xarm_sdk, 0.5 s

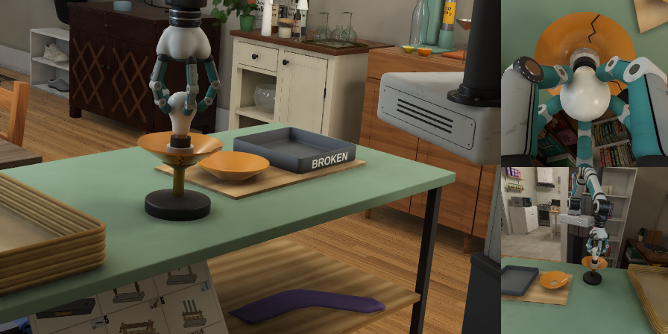R 493 443 214, 0 0 -100, -81 -59 0, 51, tips 0 -33 146, 32 -11 146, 20 27 146, -19 27 146, -31 -10 146. Camera -991 922 554, 88 -37 -28, -37 -93 7
arm.set_servo_cartesian([493.4, 443.3, 214.0, 179.8, 0.0, -53.9])
arm.set_gripper_position(275)
arm.move_thumb(0.0, -33.3, 146.0)
arm.move_index(32.3, -11.1, 145.7)
arm.move_middle(20.4, 27.4, 145.9)
arm.move_ring(-19.5, 27.1, 146.5)
arm.move_little(-31.3, -10.1, 146.3)

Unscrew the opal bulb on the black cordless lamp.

arm.set_servo_cartesian([492.9, 442.9, 213.7, 179.8, 0.0, -54.3])
arm.set_gripper_position(286)
arm.move_thumb(0.0, -34.4, 146.0)
arm.move_index(33.4, -11.1, 145.8)
arm.move_middle(20.5, 28.0, 146.4)
arm.move_ring(-20.5, 27.2, 146.5)
arm.move_little(-32.0, -10.1, 146.9)
